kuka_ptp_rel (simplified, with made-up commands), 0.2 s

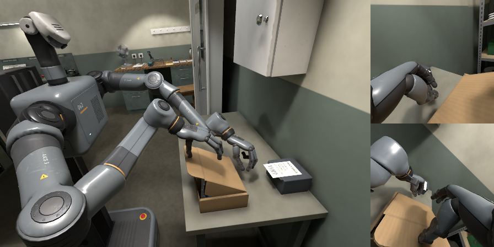R joints 44 66 -53 134 26 -89 86, 549 -172 200, 19 -5 -98, 95 -24 20, 92, tips 17 -7 123, 29 101 125, 6 101 124, -17 101 121. L joints 91 14 -121 54 64 4 85, 718 -154 86, 1 -44 -90, -86 45 -23, 6, tips 17 -36 123, 24 -58 124, 6 -58 125, -13 -40 66. Torso joints 620. Base. Camera 470 -660 589, 4 88 -47, 99 -9 -8

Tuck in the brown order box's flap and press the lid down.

R: PTP_REL {A1 0.14, A2 -0.19, A3 -0.13, A4 0.01, A5 -0.08, A6 -0.23, A7 0.04}
R: GRIP(87.9)
R: SET_thumb({thumb_x 0.6, thumb_y 3.4, thumb_z 0.5})
L: PTP_REL {A1 -1.23, A2 -2.86, A3 -2.94, A4 -3.37, A5 2.41, A6 2.28, A7 -0.99}
L: GRIP(5.8)
